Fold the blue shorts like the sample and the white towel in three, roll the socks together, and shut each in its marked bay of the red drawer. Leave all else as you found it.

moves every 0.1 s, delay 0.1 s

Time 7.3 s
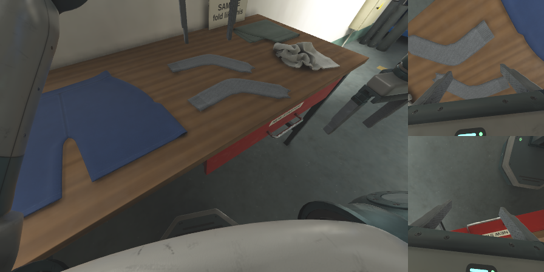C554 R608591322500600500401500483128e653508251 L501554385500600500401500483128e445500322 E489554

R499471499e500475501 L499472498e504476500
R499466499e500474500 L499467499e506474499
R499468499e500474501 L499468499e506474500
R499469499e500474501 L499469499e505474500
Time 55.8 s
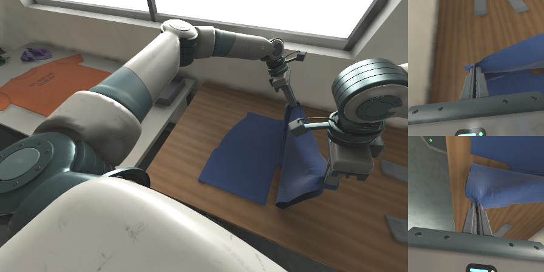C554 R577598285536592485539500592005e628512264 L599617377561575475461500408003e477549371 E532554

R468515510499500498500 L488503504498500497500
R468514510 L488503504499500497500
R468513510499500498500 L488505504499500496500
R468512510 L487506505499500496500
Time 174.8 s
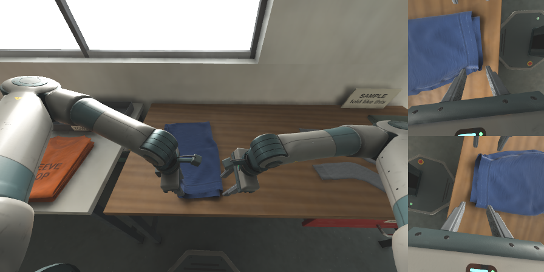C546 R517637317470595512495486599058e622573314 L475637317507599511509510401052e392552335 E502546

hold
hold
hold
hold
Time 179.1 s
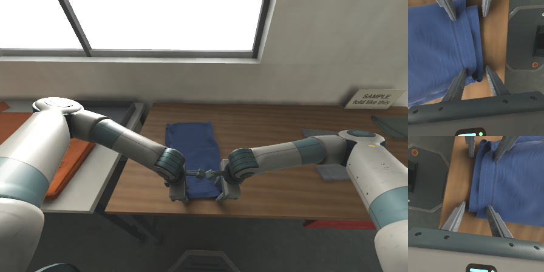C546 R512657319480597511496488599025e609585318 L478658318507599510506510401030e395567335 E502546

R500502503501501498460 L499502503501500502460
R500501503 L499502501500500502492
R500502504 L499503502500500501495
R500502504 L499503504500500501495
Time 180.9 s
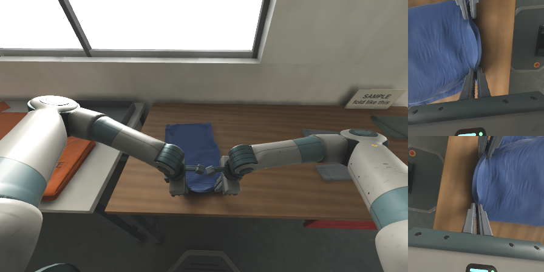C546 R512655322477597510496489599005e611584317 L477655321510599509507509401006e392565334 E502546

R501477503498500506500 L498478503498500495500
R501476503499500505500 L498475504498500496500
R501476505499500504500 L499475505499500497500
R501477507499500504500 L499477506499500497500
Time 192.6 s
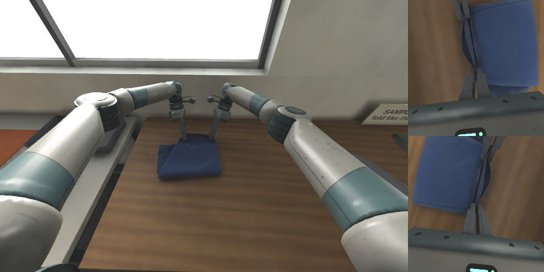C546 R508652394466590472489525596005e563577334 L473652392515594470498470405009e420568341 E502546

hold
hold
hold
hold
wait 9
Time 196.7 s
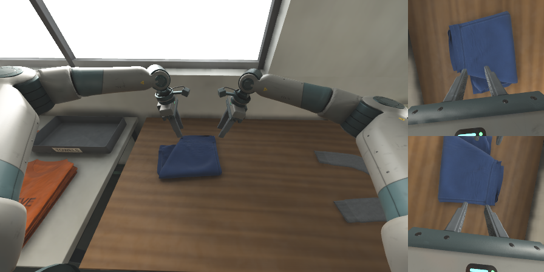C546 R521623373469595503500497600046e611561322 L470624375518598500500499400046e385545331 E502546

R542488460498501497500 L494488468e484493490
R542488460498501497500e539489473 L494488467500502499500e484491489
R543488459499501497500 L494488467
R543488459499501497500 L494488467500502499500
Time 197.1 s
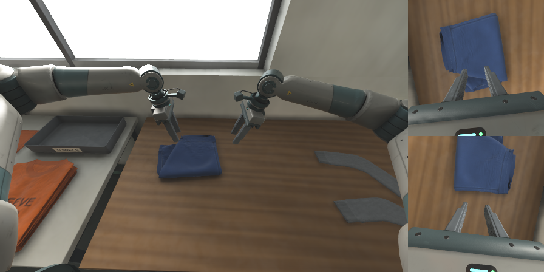C546 R536619358473596502502498600046e625557312 L468619363520598500499500400046e379541327 E502546

R543489459499502497500 L493488467
R542488460498502497500 L493489467500502499500
R542489459498502496500 L493489468500502499500
R542488459 L494488468
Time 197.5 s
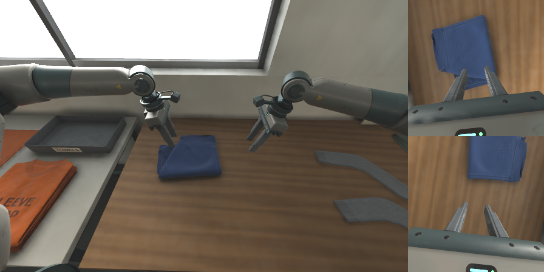C546 R550615345476597502504499600046e637555300 L465615353521598500496501400046e373540323 E502546

R541489460499501497500 L494488469500502499500
R535490466499501497500 L495490472
R527492473 L496492478
R516495484 L497495486499501500500
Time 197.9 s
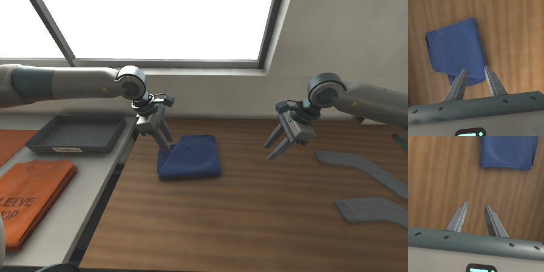C546 R560612335478598502505499600046e646553288 L464612345521598500495501400046e369539319 E502546

hold
R502499497
hold
hold
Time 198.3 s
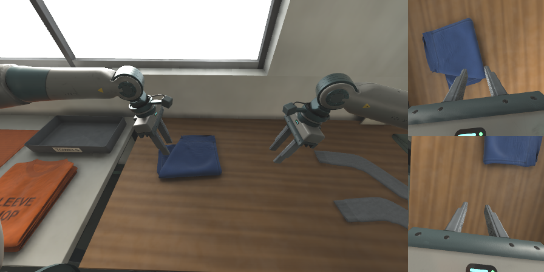C546 R563612333479598501505500600046e648553286 L463612343521598499494500400046e368538319 E502546

hold
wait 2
R499499500
R498499500
Re498496504
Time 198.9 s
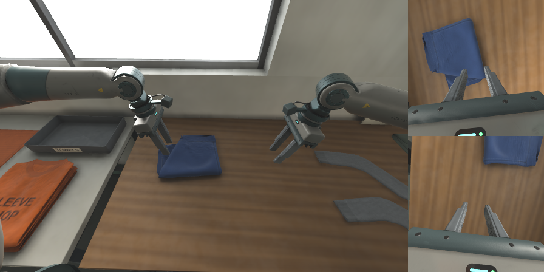C546 R562612333479598501505500600046e648553286 L463612343521598499494500400046e368538319 E502546

R499499500 Le502498501
hold
R500499499
hold
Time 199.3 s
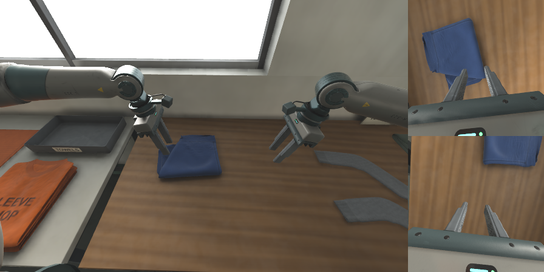C546 R562612333479598501505500600046e648551286 L463612343521598499494500400046e368537319 E502546

B500499500
B500496500
B499491500
B498486500
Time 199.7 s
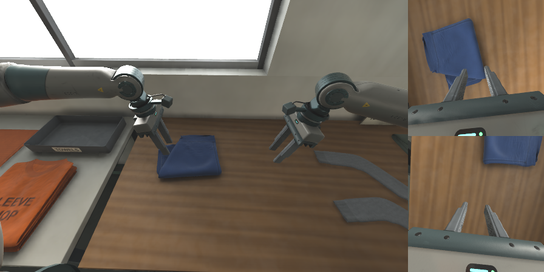C546 R563612333479598501505500600046e649551286 L464612343521598499494500400046e369537318 E502546

B498482500
B498477500
B497472500
B496468500
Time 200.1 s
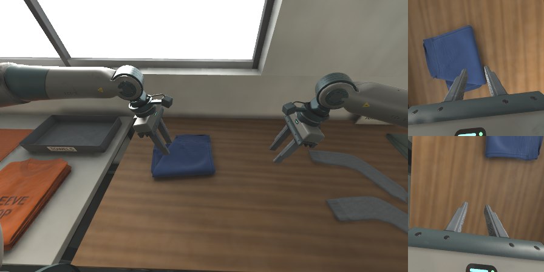C546 R563612333479598501505500600046e648551286 L463612343521598499494500400046e369538319 E502546

B496464500
B496460500
B495455500
B494452500
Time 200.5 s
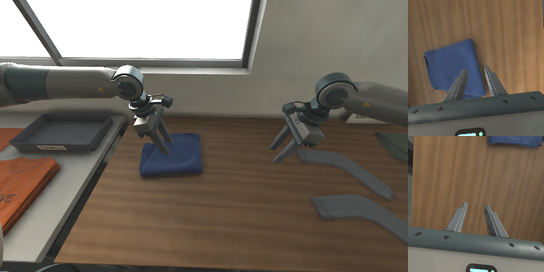C546 R563612333479598501505500600046e648551286 L463612343521598499494500400046e369538319 E502546

B494448500
B494445500
B494441500
B493438500
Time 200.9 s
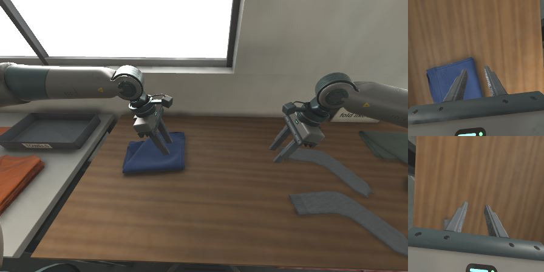C546 R563612333479598501505500600046e645551287 L463612343521598499494500400046e365538319 E502546

B493435500
B493433500
B493431500
B492429500
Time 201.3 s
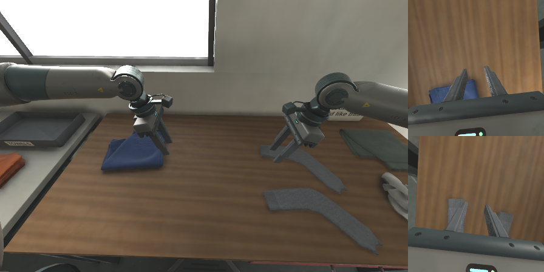C546 R562612333479598501505500600046e648551286 L463612343521598499494500400046e368538319 E502546

B492426500
B492425499
B492424499
B491423500
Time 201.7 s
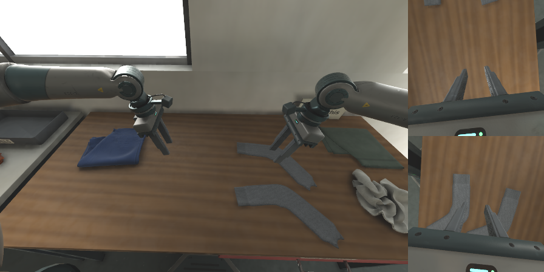C546 R562612333479598501505500600046e644551287 L463612343521598499494500400046e364537319 E502546

B491422500
B491422500
B492422500
B492422500
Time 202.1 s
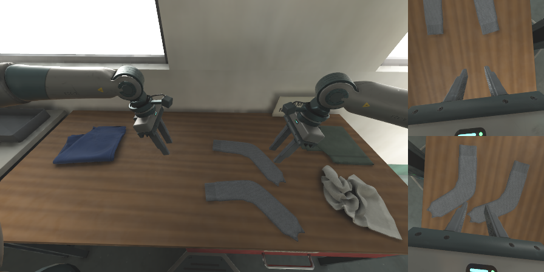C546 R562612333479598501505500600046e648551286 L463612343521598499494500400046e368538319 E502546

B492423500
B491424500
B492424500
B492425500
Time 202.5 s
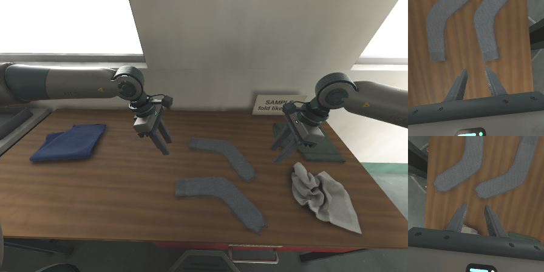C546 R562612333479598501505500600046e644551287 L463612343521598499494500400046e364538319 E502546

B492427500
B492430500
B493432500
B493434500
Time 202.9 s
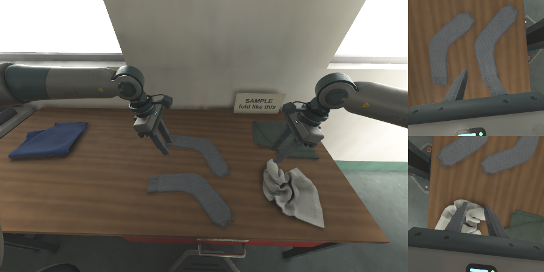C546 R562612333479598501505500600046e647551286 L463612343521598499494500400046e368538319 E502546

B493437500
B493440500
B494443500
B494446500
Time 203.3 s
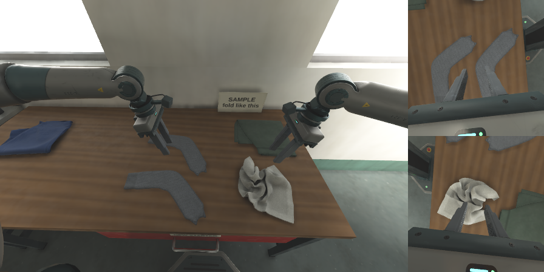C546 R562612333479598501505500600046e647551286 L463612343521598499494500400046e368538319 E502546

B495450500
B495454500
B495458500
B495462500
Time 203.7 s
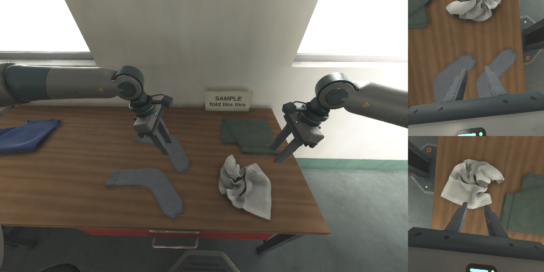C546 R562612333479598501505500600046e645551287 L463612343521598499494500400046e366537319 E502546

B496466500
B497470500
B498475500
B498479500
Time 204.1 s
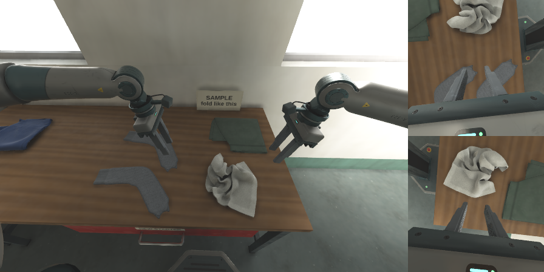C546 R562612333479598501505500600046e647551287 L463612343521598499494500400046e368538319 E502546

B498484500
B499489500
B499494500
hold
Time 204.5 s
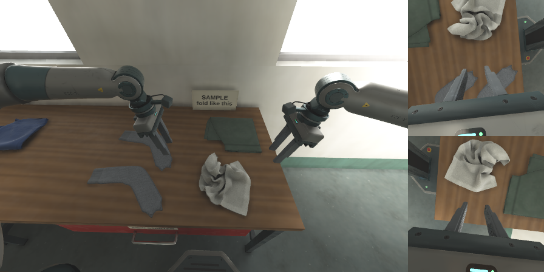C546 R562612333479598501505500600046e647551287 L463612343521598499494500400046e368538319 E502546

hold
hold
hold
hold
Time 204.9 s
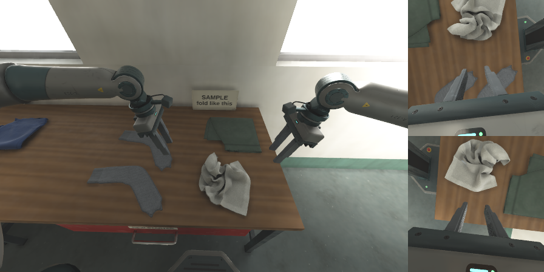C546 R562612333479598501505500600046e648551286 L463612343521598499494500400046e368538319 E502546

R500501497499503500496 L507499500500502500496
R499502495499507499500 L514499502500505501500
R499505492497513498500 L525500505500508502500
R498507489497517498500 L533500508500511502500
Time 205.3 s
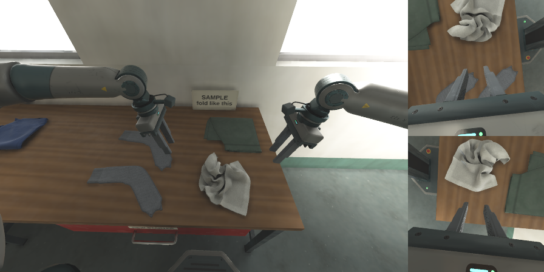C546 R562613332480598501512501599042e648551287 L467612344520598498490500401042e372537322 E502546

R498509488496520498500 L539500509500512502500
R497509487496520497500 L540500509501513502500
R496509487495521497500 L539501508501514502500e544497525
R495509486495521497500 L538501507501514502500
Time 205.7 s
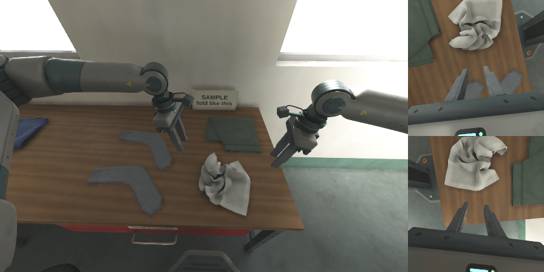C546 R561616328483599501534505594042e647552287 L480612347517598495476500403042e386537331 E502546

R495510486495521498500 L537501507500514502500
R494510486496520498500 L536501507500513502500
R494510486496520497500 L535502507501513502500
R493510487496520497500 L534502506501513502500
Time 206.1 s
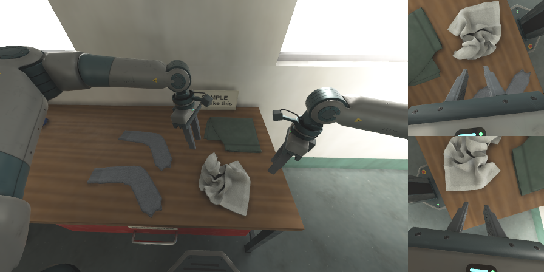C546 R559620323486599499558509581042e646554289 L494613350513599493459499409042e400536337 E502546

R493510487495521497500e494502509 L533502506501513502500
R493510486495521498500 L533502505501513502500
R493510486496521497500 L531502505501514502500
R492510486496521497500 L530502504501514502500
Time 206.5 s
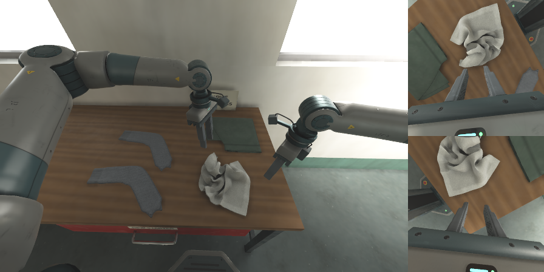C546 R557624319488599497576511564042e644555291 L505614352509599491445498416042e414537341 E502546

R491511485496521498500 L530503504500513502500
R490511485496521498500 L529504503500513501500
R490512485497521498500 L529507503499512501500
R489512485498521498500 L529509502499512500500
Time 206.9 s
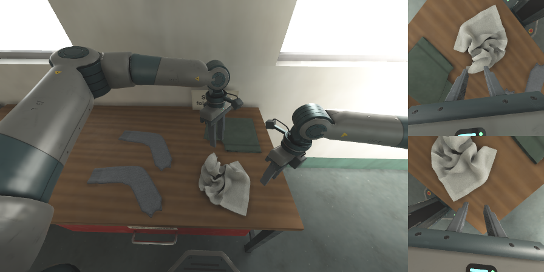C546 R554628315490599495590511543042e642557294 L515616353506599489433496426042e426539343 E502546

R488513485498521499500 L528512502499512500500
R487513486498521499500e492507509 L528514502500512500500
R486513485497521499500e491509510 L527517502500512500500
R485513485497521498500e490511512 L527519502500512500500
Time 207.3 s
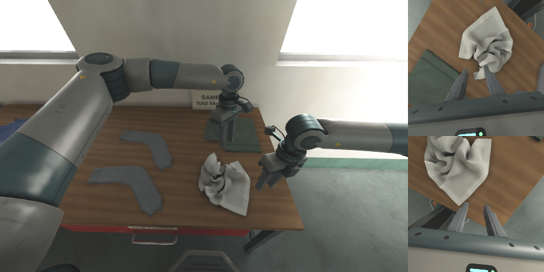C546 R551632311490599495597511523042e640560297 L523620354504599488425495434042e438543344 E502546

R484513485497521498500e488513513 L525520502499513500500
R483513485498521498500 L525522502499513500500
R483514484498521499500 L524524501499512500500
R482514484498521499500 L523525501499512499500
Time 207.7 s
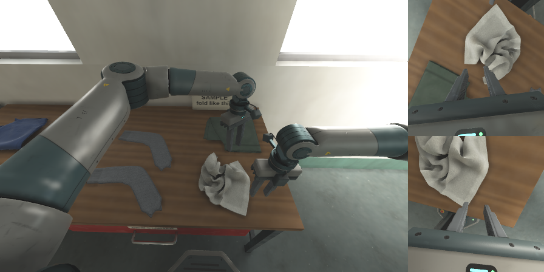C546 R545637305491599494599509495042e635565301 L533629355501599486415493447042e449549343 E502546

R482514485498522499500 L522526500499512499500
R481514485498521498500 L520526500500512500500
R484512487498518499500 L517524499500510500500
R487510489498514499500 L513518499500508500500
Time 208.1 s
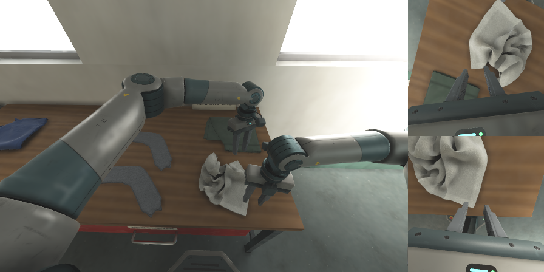C546 R540642302491599494596508475042e630571305 L539636355499599484409493458042e459556341 E502546

R492505493 L507511499
R495502496
R498500498500501500500
hold
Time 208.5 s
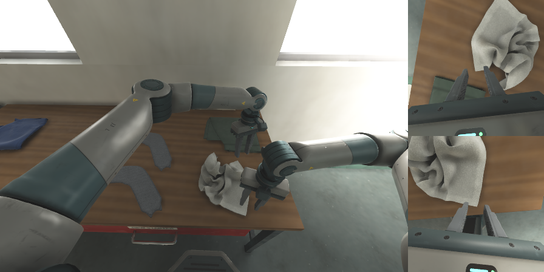C546 R538643300491599494594507468042e628574306 L541640355499599484408493462042e462558341 E502546

R499499499
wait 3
L498499500
R498499500
hold
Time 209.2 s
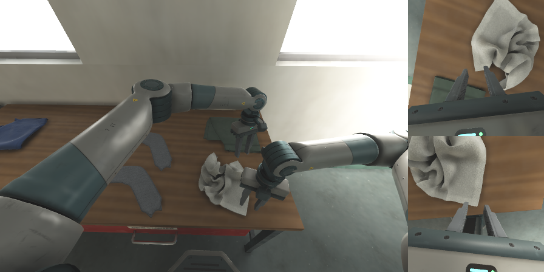C546 R538643300490599494594507467042e628574306 L541640355499599484408493462042e461558341 E502546

hold
hold
R499503498 L498504498
R498508498 L497510497
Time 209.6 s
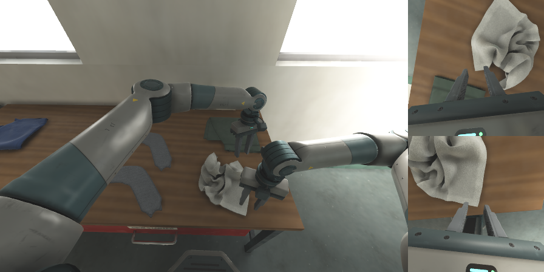C546 R538644300490599494594507467042e628574306 L541640355499599484408493462042e461558341 E502546

R496515497e497508500 L496519496
R494520497 L495525495
R493522497 L495529495
R493523496 L494529495501501500500
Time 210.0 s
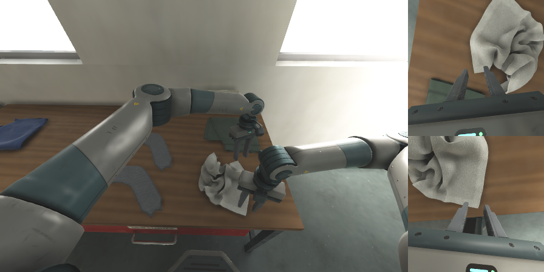C546 R536649300491599494594507467042e627578307 L540647354499599484408493462042e461562340 E502546

R494519496 L495525495
R496515497501501500500 L496519496
R497509498 L497512497500500500500
hold
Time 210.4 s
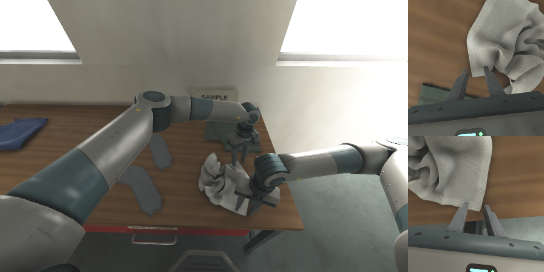C546 R535655299490599494594507467042e625582306 L539655353499599485408493462042e460567340 E502546

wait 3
L499499499
R499501499 L499501499
R499502499 L499502499
R499503499 L499503498
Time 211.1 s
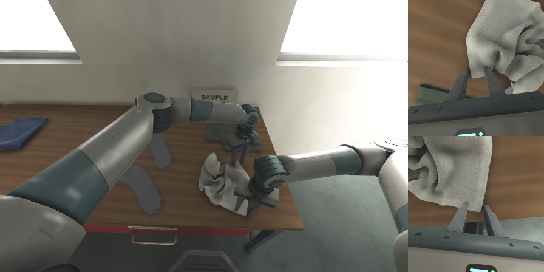C546 R535656299490599494594507467042e625583306 L539656353499599485408493462042e460567340 E502546

R499503499 L499503498
R499503499 L499503498
R499503499 L499503498
R499502499 L499503499
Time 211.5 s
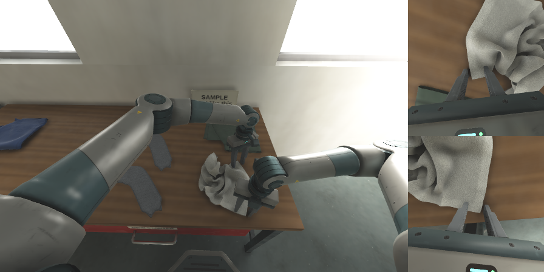C546 R535657299490599494594507467042e625584306 L539657353499599484408493462042e460568340 E502546

R499502499 L499503499
R499502498
hold
hold
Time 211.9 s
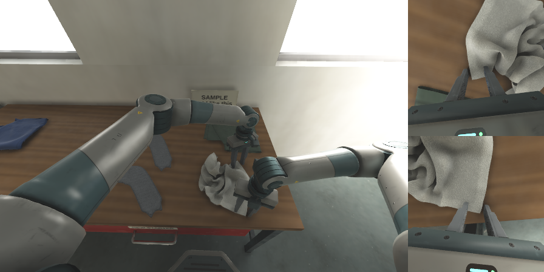C546 R535658299491599495594507467042e625584306 L539658353499599485408493462042e461568340 E502546

hold
hold
L499502499
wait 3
R498502499499500500460 L499502499500500500460
R498502499499500500460 L498502498500500500460
R496502499500500500462 L497502498500500500462
